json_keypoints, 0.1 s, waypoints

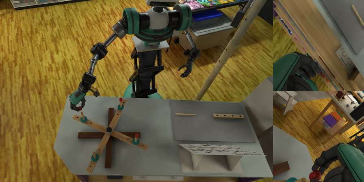R 495 -640 1100, 0 0 -100, 42 -91 0, 14, tips 15 32 124, 24 61 125, 6 62 125, -10 43 56, -22 42 51. L 239 218 946, 12 -90 -41, -59 -40 70, 52, tips 15 -13 124, 21 -80 125, 4 -81 125, -12 -80 121, -27 -83 110. Base. Camera 1118 -527 2077, -55 22 -80, 27 96 8
{"right": {"points": [494.9, -640.1, 1220.3, 488.3, -625.0, 1100.2, 502.6, -655.9, 1100.4], "thumb": [15.4, 32.4, 124.1], "index": [23.6, 60.9, 125.2], "middle": [5.9, 62.1, 124.9], "ring": [-10.0, 42.6, 55.8], "little": [-21.8, 41.9, 50.9]}, "left": {"points": [224.2, 326.0, 995.1, 217.4, 203.1, 971.3, 259.9, 232.0, 920.2], "thumb": [15.3, -13.3, 124.1], "index": [20.7, -80.5, 125.0], "middle": [3.7, -80.9, 125.0], "ring": [-12.3, -80.4, 121.3], "little": [-27.2, -83.1, 109.7]}, "base": [0.0, 0.0, 0.000]}

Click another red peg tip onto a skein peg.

{"right": {"points": [495.7, -640.3, 1219.0, 491.2, -631.4, 1099.0, 499.6, -649.8, 1099.0], "thumb": [15.4, 44.4, 120.1], "index": [22.5, 54.9, 123.2], "middle": [5.8, 55.2, 121.9], "ring": [-10.2, 42.4, 55.9], "little": [-21.4, 41.9, 50.9]}, "left": {"points": [223.9, 325.8, 995.3, 217.1, 203.0, 971.3, 259.6, 231.8, 920.4], "thumb": [15.0, -12.7, 124.1], "index": [20.7, -80.3, 125.0], "middle": [3.7, -81.5, 125.0], "ring": [-12.2, -80.3, 121.5], "little": [-27.5, -82.5, 109.5]}, "base": [0.3, 0.3, 0.000]}
